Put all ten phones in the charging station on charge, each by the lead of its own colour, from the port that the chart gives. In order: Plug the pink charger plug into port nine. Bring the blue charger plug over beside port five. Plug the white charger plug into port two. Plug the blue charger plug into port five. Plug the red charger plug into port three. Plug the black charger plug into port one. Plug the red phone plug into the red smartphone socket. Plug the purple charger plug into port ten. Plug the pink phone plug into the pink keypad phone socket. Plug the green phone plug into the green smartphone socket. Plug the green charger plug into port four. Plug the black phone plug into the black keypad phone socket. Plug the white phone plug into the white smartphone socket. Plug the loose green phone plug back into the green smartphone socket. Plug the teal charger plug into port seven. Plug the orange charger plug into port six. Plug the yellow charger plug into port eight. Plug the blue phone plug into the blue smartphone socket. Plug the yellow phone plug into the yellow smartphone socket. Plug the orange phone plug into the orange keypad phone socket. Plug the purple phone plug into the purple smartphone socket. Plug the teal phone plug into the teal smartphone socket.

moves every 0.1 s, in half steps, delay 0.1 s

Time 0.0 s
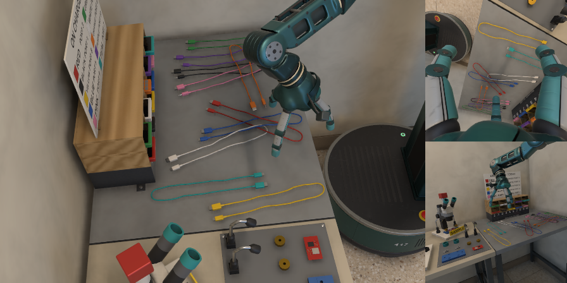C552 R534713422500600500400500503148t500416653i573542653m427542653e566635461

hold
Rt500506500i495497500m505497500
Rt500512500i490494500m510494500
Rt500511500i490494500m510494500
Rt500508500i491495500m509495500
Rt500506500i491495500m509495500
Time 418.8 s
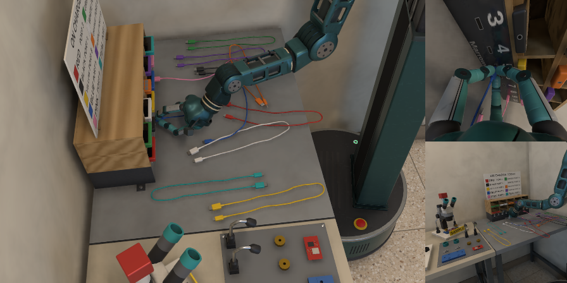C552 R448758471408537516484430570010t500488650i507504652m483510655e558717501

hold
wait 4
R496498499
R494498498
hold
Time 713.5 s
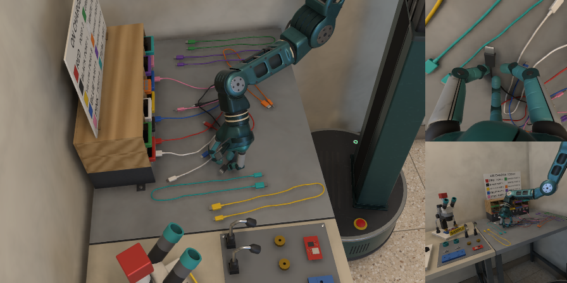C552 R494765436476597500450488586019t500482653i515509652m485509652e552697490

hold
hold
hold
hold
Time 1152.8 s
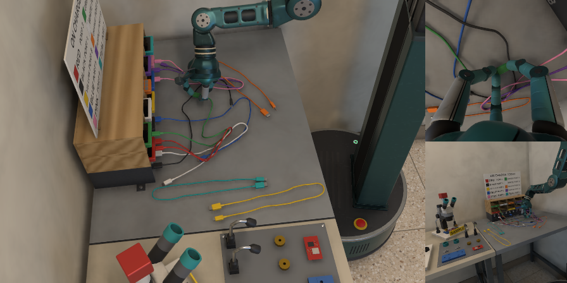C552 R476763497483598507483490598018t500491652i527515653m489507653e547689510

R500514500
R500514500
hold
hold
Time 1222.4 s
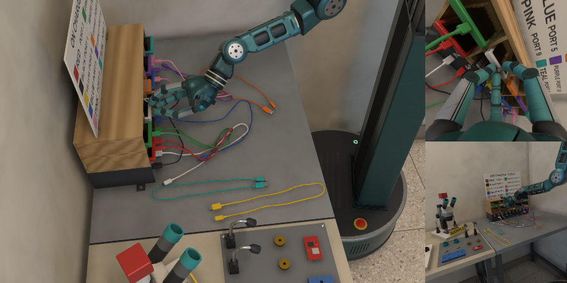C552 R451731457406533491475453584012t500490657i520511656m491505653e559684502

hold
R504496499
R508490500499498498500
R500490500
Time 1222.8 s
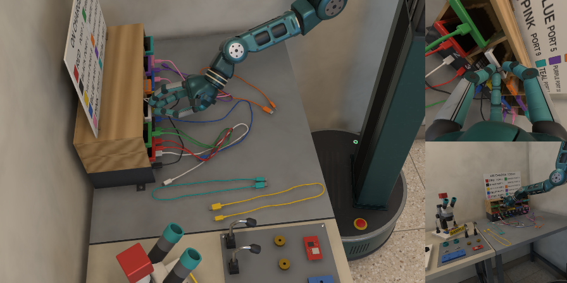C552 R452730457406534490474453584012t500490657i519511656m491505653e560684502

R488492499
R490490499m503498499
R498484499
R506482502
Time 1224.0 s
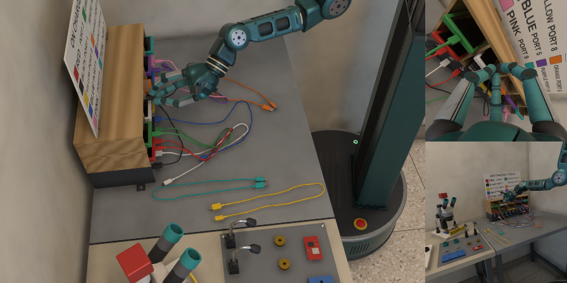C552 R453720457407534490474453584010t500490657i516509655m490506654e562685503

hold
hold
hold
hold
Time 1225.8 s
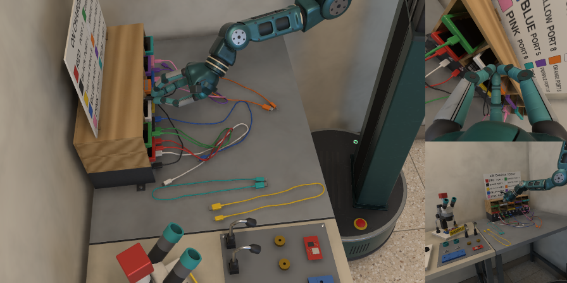C552 R453720457407534490474453584005t500490657i509505653m490506654e563685503

R508504500
hold
R502502501
hold
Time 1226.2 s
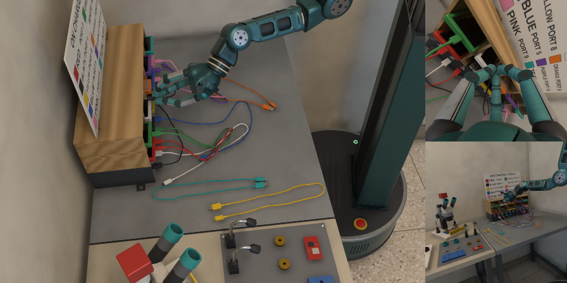C552 R454721457407534490474453584005t500490657i509505653m490506654e563685503

hold
R526508503
R548520505499498502500
R550544506496498505500
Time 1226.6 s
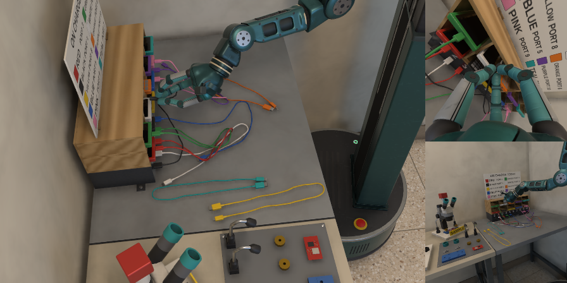C552 R459723458407534490473453584005t500490657i509505653m490506654e568686505

R535564502494498507500
R519580499496500505500
R503584497501502504500
R494574498504502501500
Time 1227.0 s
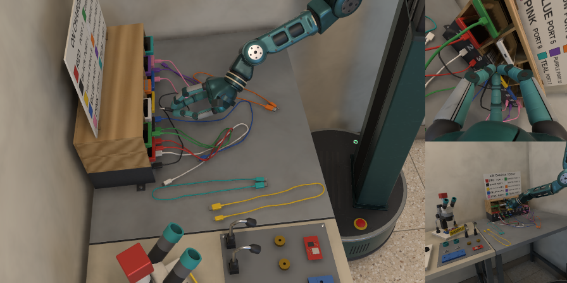C552 R463738458405530489476454585004t500490657i509505653m490506654e568685505

R490560499505502497500
R494532498
R498512499
hold
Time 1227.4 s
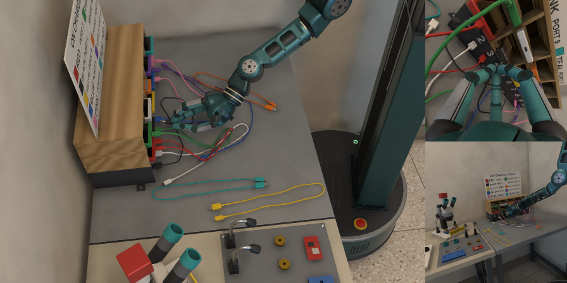C552 R462746457405531490476453585004t500490657i509505653m490506654e563684502

hold
hold
hold
hold
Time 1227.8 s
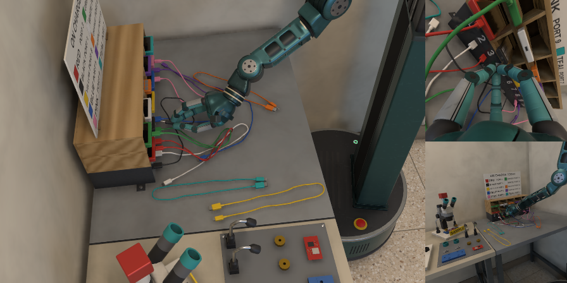C552 R462746457405531490476453585004t500490657i509505653m490506654e562684502

hold
hold
Ri496498499
Ri496498498
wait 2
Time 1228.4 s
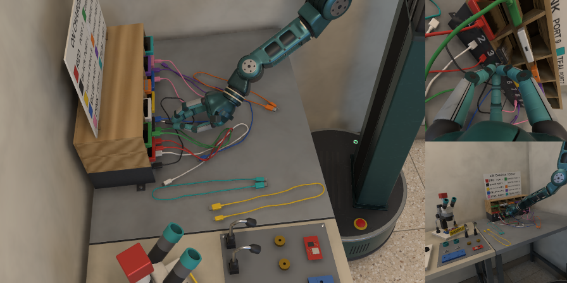C552 R462746457405531490476453585002t500490657i506504651m490506654e562684502

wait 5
R497494497502494486500
R494490498504490472500
R492490506506490464500
R492492506507490467500
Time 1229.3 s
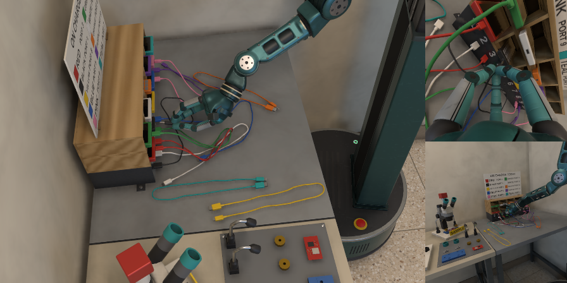C552 R461745457412546486463456582002t500490657i506504651m490506654e561684503

R487494503504492478500
R485498500
R490500499
hold
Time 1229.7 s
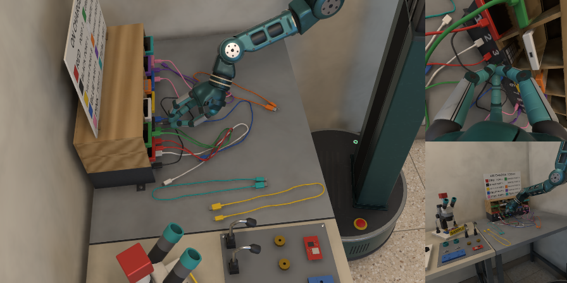C552 R459745458418555484456458580002t500490657i506504651m490506654e557683502

R500500500
hold
hold
hold
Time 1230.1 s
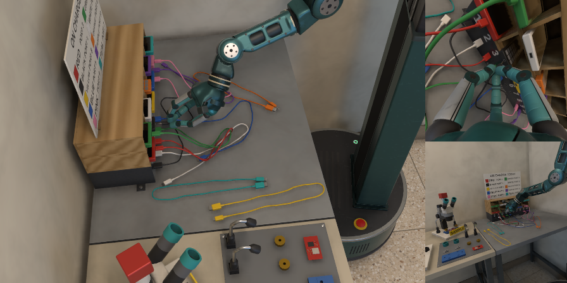C552 R459745458418555484457458580002t500490657i506504651m490506654e557683502

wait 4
R496500501501500498500
R494500500
R494498500
R496500499
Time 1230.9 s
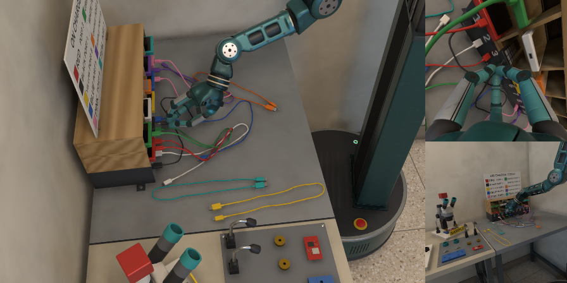C552 R458745458418555484456458580002t500490657i506504651m490506654e556683502

R496502499
hold
R498500501
R498498501
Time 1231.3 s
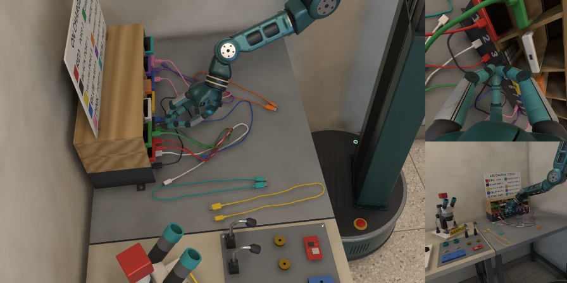C552 R457745458418555484456458580002t500490657i506504651m490506654e555683501

R498496499
hold
R499498498
R496500499
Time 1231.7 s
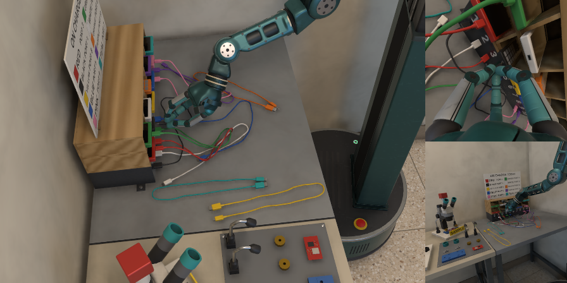C552 R457745458418555484456458580002t500490657i506504651m490506654e555683501

R496502501
R494502500
R494500500
hold
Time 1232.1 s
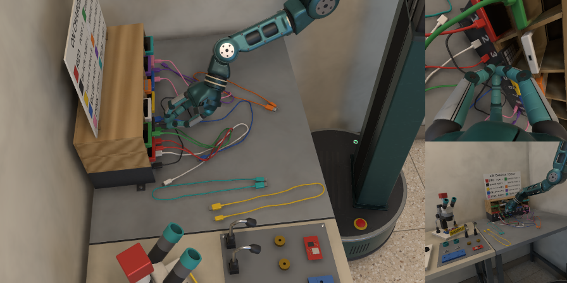C552 R457745457418556484456458580002t500490657i506504651m490506654e554682501

R496498499
hold
hold
hold
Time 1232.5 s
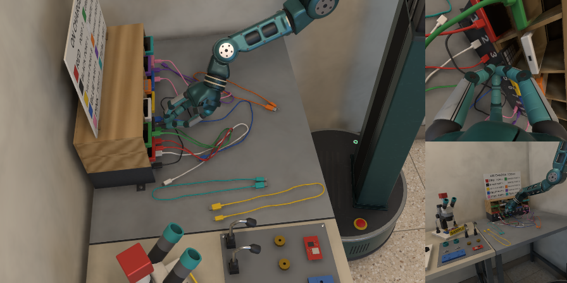C552 R457745457418556484456458580002t500490657i506504651m490506654e554682501

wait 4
R494498500
R492496500
R489496501
R489498501
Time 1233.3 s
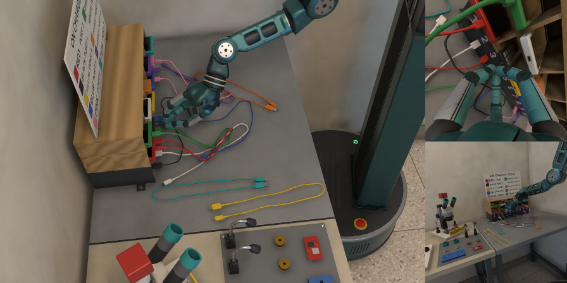C552 R456745457418555484456458580002t500490657i506504651m490506654e553682501

R492500500
R492500500
R490500499
R488498499
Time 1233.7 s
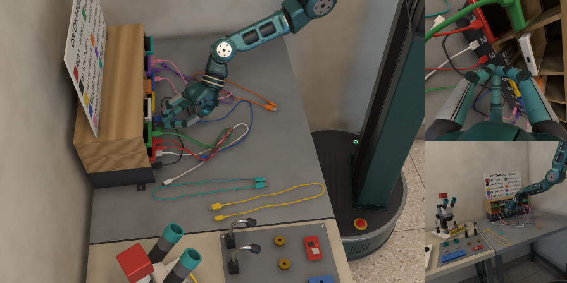C552 R455745457419556484456458579002t500490657i506504651m490506654e552682501

hold
hold
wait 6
R489496501
R487496501
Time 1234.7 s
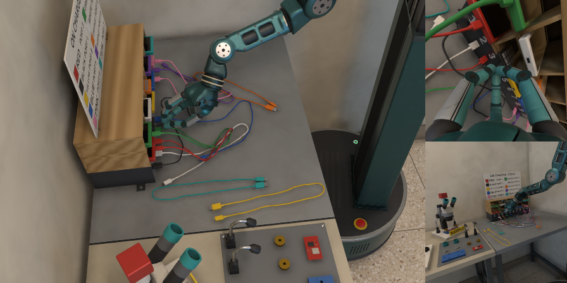C552 R455745457419556484456458579002t500490657i506504651m490506654e552682501

R485496500
R485496500
R485496502
R483498501
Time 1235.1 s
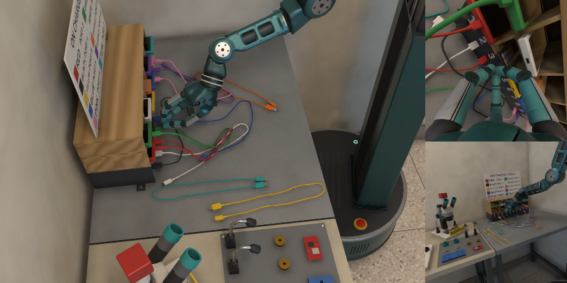C552 R455745457419556484456458579002t500490657i506504651m490506654e552681501

R482498499499502502500
R482496499
hold
hold
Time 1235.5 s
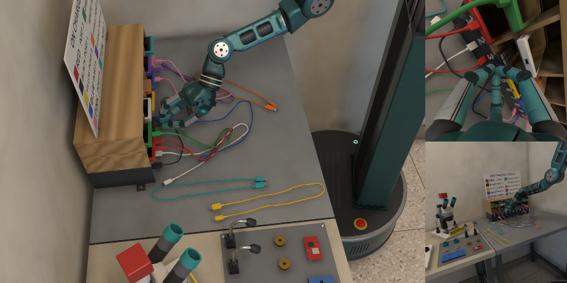C552 R454744457419556484456459580003t500489657i506503651m490506654e550681500

hold
hold
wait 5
R494498500t500500495i502501501m502499498
R496500499t500495494i507504502m497502498
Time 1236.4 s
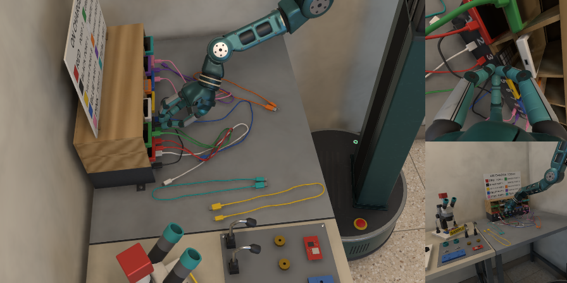C552 R453744457419556484456458580003t500489657i506504651m490506654e551681500

R500504500t500489495i509505501m494504498
R504504499t500492495m493504499
R506504500t500497499m496502500
R506500500t500502501
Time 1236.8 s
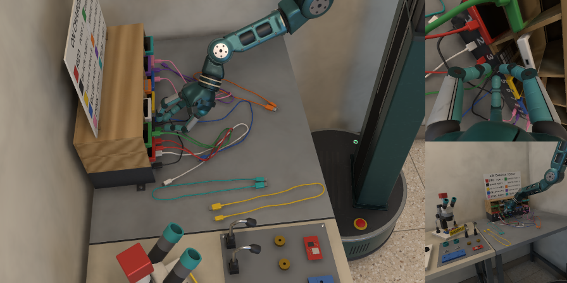C552 R453745457418555484457458580020t500480650i514508652m484509652e551681500

R515500500m500500501
R524498503t500502502
R532492503
R536486504
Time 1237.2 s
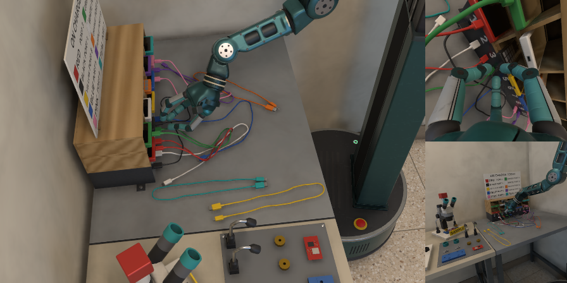C552 R458744458418555484457458580019t500482653i515509652m484509653e556683502

R524490503
hold
R500500500
hold
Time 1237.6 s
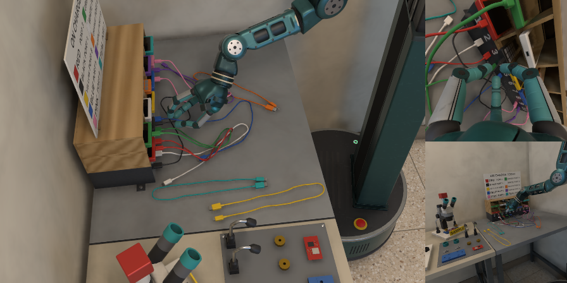C552 R461743458418555484457458580019t500483653i515509652m484509653e560684503

hold
hold
hold
hold
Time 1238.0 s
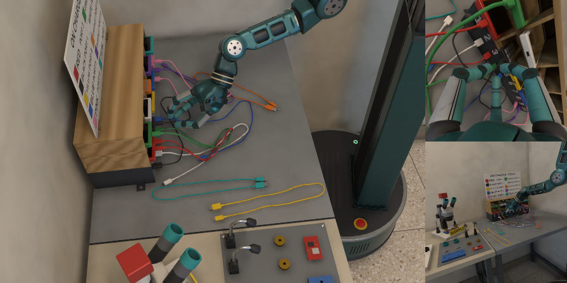C552 R461743458418555484457458580019t500483653i515509652m484509653e560684503

hold
hold
hold
R500498500e502506501
Re504514501
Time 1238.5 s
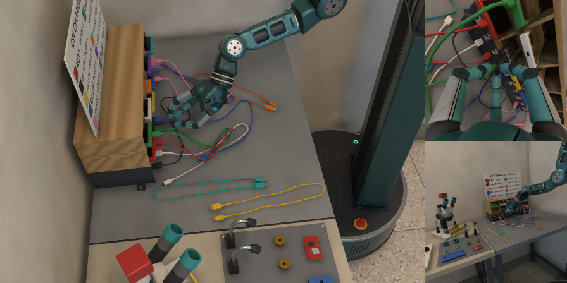C552 R461743458418555484457458580019t500483653i515509652m484509653e560684503

Re506524502
Re508530502
Re508534502
R500498500e506538502
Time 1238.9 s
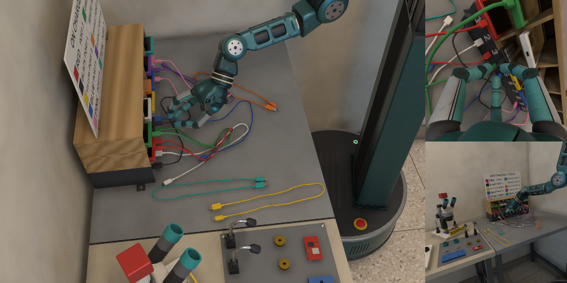C552 R461743458418555484456458580019t500483653i515509652m484509653e561690503

Re506540502
Re504542501
Re502542501
Re502542501
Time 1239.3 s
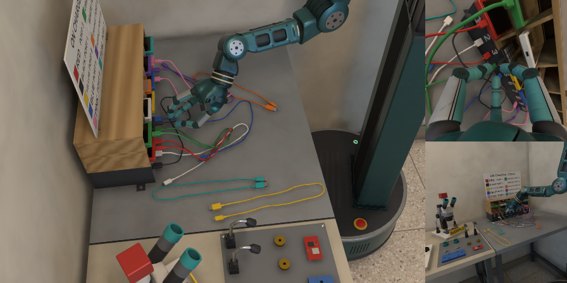C552 R461743458418555484456458580019t500483653i515509652m484509653e563699504

Re500542500
Re498542499
Re498542499
R498500499e496538499
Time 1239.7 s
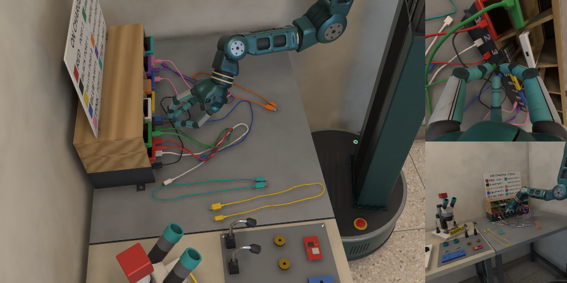C552 R461743458418555484456458580019t500483653i515509652m484509653e563708504

Re496534499
Re496526499
R500502500e498520499
Re498514499
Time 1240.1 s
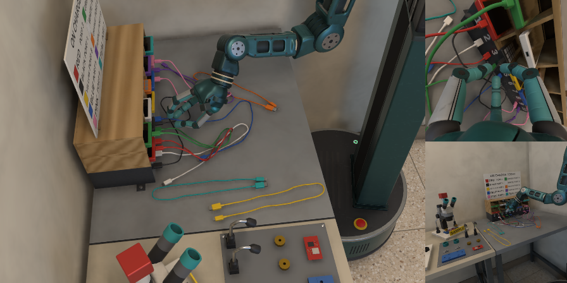C552 R461743458418555484457458580019t500483653i515509652m484509653e562714504

hold
hold
hold
hold
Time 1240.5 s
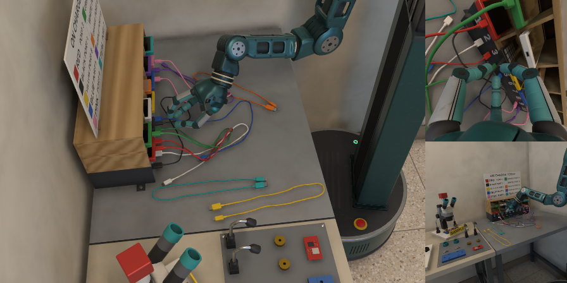C552 R461743458418555484457458580019t500483653i515509652m484509653e562715504

R528490504498502499500
R559480504493506496500
R584474497482512491500
R590472482474518482500
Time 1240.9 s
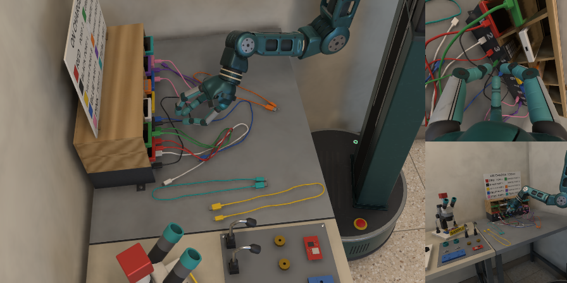C552 R472739458419557485459465584019t500483653i515509652m484509653e570716506

R576480453469520470500
R553490423465520461500
R529504406466522453500
R515514402470524446500
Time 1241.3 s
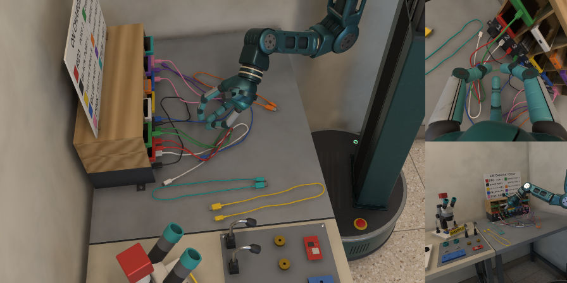C552 R485738441437576480470500596019t500483653i515509652m484509653e570716504

R510518405475524441500
R509520409479526440500
R505528414488526440500
R502536420495526438500
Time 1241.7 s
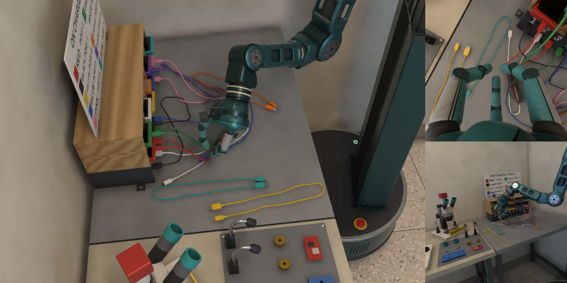C552 R487744422471594480494520598019t500483653i515509652m484509653e555711492

R493544436505524439500
R484548454511522445500
R478546475514516456500
R480540490515512469500
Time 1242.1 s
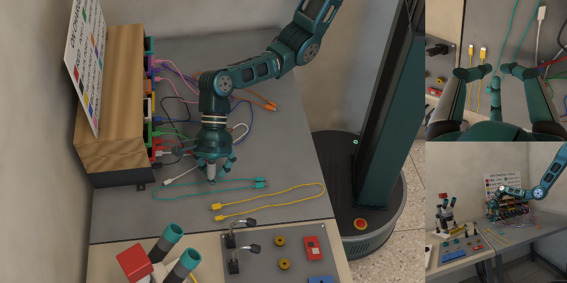C552 R485753414502599489513511599019t500483653i515509652m484509653e538700479

R487524501509506484500
hold
hold
hold
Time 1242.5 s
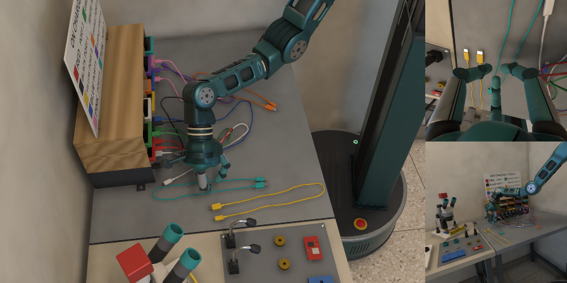C552 R484756414509599492516506598019t500483653i515509652m484509653e534695476

R500500500500500500500i503502500
hold
Ri507504503
Ri507504503
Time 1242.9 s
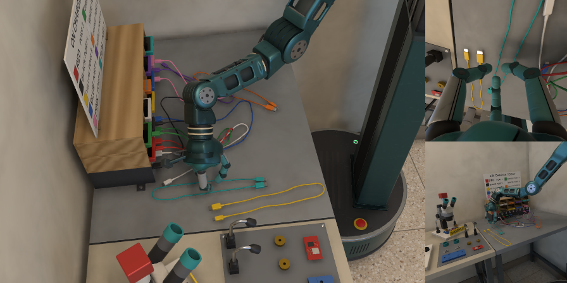C552 R484756414510599492516506598022t500483653i520512654m484509653e534695476

Ri507504502
Ri507504502
Ri507504502
Ri507504502
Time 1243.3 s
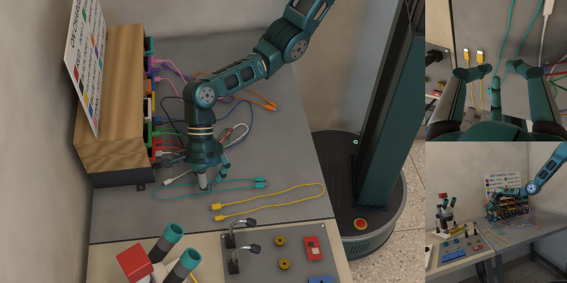C552 R484756414510599492516506598028t500483653i528516656m484509653e534695476

Ri507504502
Ri507504501
Ri507504501
Ri507504501
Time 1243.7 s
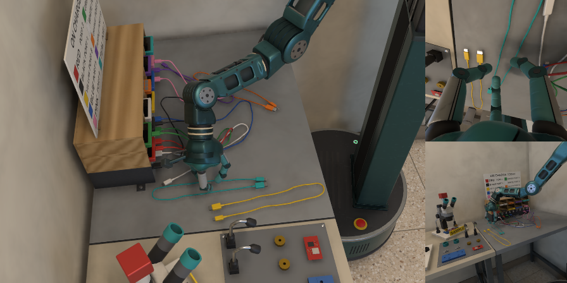C552 R484756414510599492516506598035t500482653i536521658m484509653e534695476

Ri503502499
Ri507504500
Ri507504500
Ri507504500
